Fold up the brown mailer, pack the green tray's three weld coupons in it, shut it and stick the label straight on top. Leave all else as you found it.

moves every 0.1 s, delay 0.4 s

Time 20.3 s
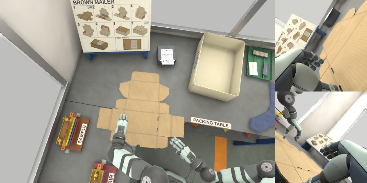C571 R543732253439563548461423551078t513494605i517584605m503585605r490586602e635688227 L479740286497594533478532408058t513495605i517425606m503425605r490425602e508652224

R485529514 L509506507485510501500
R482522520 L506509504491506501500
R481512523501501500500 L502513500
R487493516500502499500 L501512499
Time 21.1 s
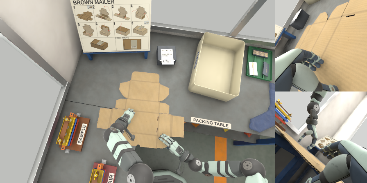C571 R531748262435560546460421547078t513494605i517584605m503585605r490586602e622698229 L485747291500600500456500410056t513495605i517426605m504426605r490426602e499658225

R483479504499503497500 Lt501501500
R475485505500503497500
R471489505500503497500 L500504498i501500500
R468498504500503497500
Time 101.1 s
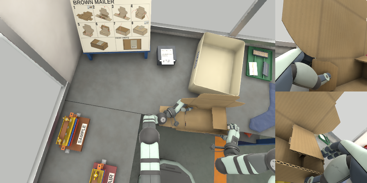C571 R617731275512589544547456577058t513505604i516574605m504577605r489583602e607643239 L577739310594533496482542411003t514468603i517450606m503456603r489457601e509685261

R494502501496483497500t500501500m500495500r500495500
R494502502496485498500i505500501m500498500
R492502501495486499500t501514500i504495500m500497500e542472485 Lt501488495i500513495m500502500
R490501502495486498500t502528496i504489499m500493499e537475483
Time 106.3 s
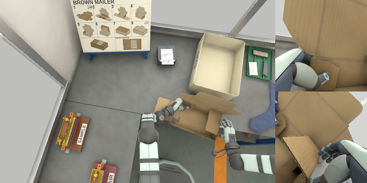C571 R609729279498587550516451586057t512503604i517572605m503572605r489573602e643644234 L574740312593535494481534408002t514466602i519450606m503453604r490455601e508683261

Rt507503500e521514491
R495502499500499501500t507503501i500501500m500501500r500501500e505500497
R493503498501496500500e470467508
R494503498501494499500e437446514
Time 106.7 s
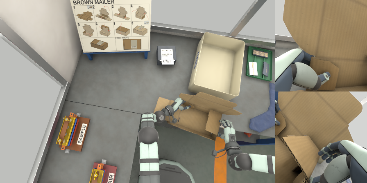C571 R610729279498587550516451586056t512504604i517572605m503572605r489573602e655651229 L574740312593535494481534408002t514466602i519450606m503453604r490455601e508683261

R498501500501494498500e420450513
R499501501501494498500t510501500e416469509
R501499502501495498500e437487505
R501498502t510501500e484500501
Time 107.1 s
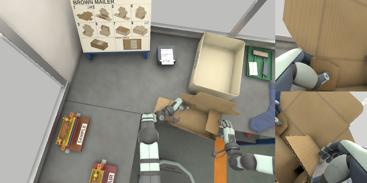C571 R608730279496586550512450586055t511506605i517573605m503573605r489573602e644640231 L574740312593536493481534408002t514466602i519450605m503453604r490455601e508683261

Re523507501
Re537511501
Rt507504500e548515499
R499500500t506505500e559519497
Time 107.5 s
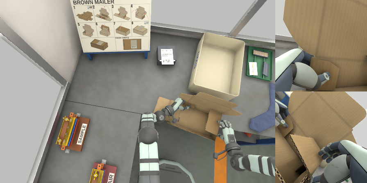C571 R608730279495586551502449586057t513504604i517573605m503573605r489573602e620631233 L574740312593535493481534408002t514466602i519450605m503453604r490455601e508683261

Re581528494
R503500501e563529492
R500500501501500501500t505506500e543527492
R497500500501499501500t504505500r500501500e536527493
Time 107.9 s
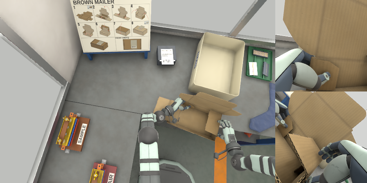C571 R608730279495586551501449586057t514503604i517573605m503573605r489573602e629633233 L574740312593535493480534408002t514466602i519450605m503453604r490455601e508683261

R497501500501494499500e515518499 Lt499489496i498511496
R496501501502488497500t505505501
R495500501503483497500t505504501i500501500m500501500
R495499501502481497500t504504501i500500501m501500500
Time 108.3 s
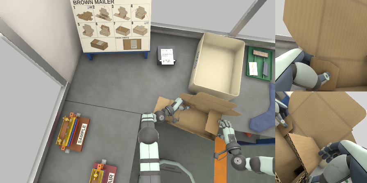C571 R608730279495586551502449586056t514504604i517573605m503573605r489573602e651645229 L574740312593535493480534408002t515466602i519450605m503453604r490455601e508683261

R495499501500481498500t505503500i500501500m500502500r500501500
R495500500499481498500t504503500i500501500
R495500500499481498500t504503500r500501500
R495499501498481498500t504503501i500501500
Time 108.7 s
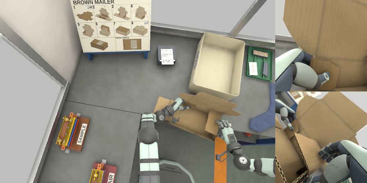C571 R607730279489585551484448584056t514505605i517574605m503574605r489574602e649645230 L574740312593535493480534408002t514466602i517450605m503453604r490455601e508683261

R496499501499486499500t504503501
hold
Rt503502500
Rt500504500i500498500m500499500r500497500
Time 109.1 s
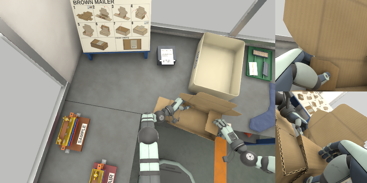C571 R604730279478587543456451575059t514503605i517575605m503575605r489575602e649640229 L574740312593535493481534408002t514466602i517450605m503453604r490455601e508683261

R499500499500500500500t499507500i500496500m500498500r500495500
R499501499497499499500
R499502498492499496500t500508500i500496500m500497500r500496500
R500502496490501495500t501505500i500498500m500499500r500499500
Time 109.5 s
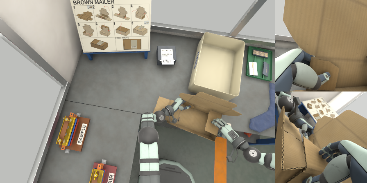C571 R604730279476588542452452573061t514502605i517575605m503575605r489575602e649640228 L574740312593535493481534408002t514466602i517450605m503453604r490455601e508683261

R500501494491504496500t501502500i500501500r500502500
R500500492492506497500t501496500i500506500m500503500r500508500
R499500492493507498500t501496500i500503500m500498500r500504500
R499501492494508499500t501496500i500504500m501500500r500505500 Li500510497m500504499r500501499
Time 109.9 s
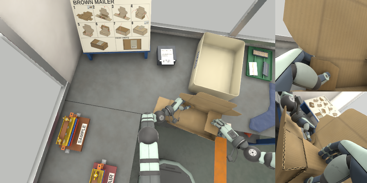C571 R604730278480592534450461577055t511506605i517571605m503574605r489569602e643634228 L574740312593535493480534408002t514466602i517450605m503453604r490455601e508683261

R499501492494509499500i500501500 Lt498488496
R498501492494510498500t500496500i500504500m501501501r501505500
R497501492495510499500t500497500i500502500m501498501r501502500
R497502492495510500500t500496500i500504500m501499501r500504500
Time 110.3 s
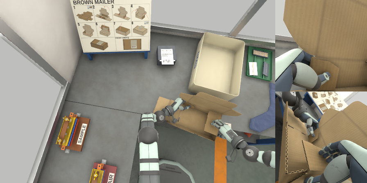C571 R603730276486595527457469585061t512503605i517576605m503579605r489575602e636628227 L574740312593535493480534408002t514466602i517450605m503453604r490455601e508683261

R497503493496510501500t500497500i500503500m501497500r500502500
R497503493496511501500t500495500i500505500m501499500r500505500
R496503493496511502500m500497501r500503500
R495503495497511501500t501496499i500504499m500499501r500505500
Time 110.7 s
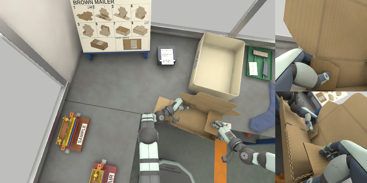C571 R602730273490597523470475592070t512499605i517579605m503584605r490579602e626623226 L574740312593535493480534408002t514466602i517450606m503453605r490455601e508683261

R494502497498511501500i500501500m500497501e474499499
R494501499500508500500t505495499i500504499m500499501r500505500e486501501
R497501502501505500500t508499500i500499500m499495501r500498500e494503503
R498501503502503500500t509501501m499496501
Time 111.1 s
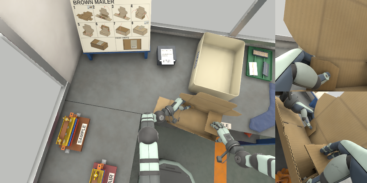C571 R600730272492597521487478597081t508493604i517585605m504589605r490586602e614621225 L574740312593535493480534408002t514466602i517450606m503453605r490455601e508683261

R498502502502502500500t510505503m499498501r500499500 L501503498501499500500
R498502503502502500500t507509503i500497500m499497500r500499500e496506504
R498502504502502501500t507510504i500497501m499500500r500495500e500507505 Lt498488494r500501500
R498503504503502501500t507526506i500490502m499496500r500492500e501508506
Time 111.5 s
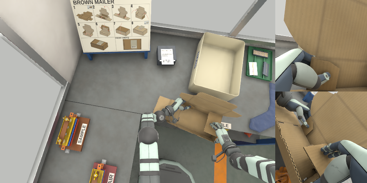C571 R599730272494597524495476597081t506488602i517586605m504587605r489588602e610621226 L575740312593536493480534408003t514466602i517450606m503453605r490455601e508683261

R498503505504503500500t508541505i500482502m500492500e501509507
R498503506504503500500t509550502i500479501m500488500e500509507 L501504499
R497503507504502500500t511545498i499483499e500509508
R497502506t513538496i499485499m500491500r500498500
